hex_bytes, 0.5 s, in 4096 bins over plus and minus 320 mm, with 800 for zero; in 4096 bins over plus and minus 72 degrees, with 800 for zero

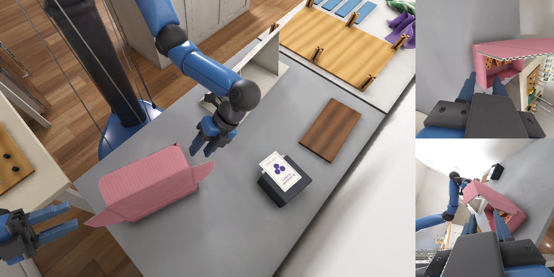R -319 529 78, 86 25 45, 12 76 -64, 40. L -25 603 275, -49 83 -26, -83 -54 -16, 40. Base. Camera 748, 0 89 46, 100 0 0

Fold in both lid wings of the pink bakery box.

7EF8CE7E06CB59F50B9379287487067D7806BAF930800800800
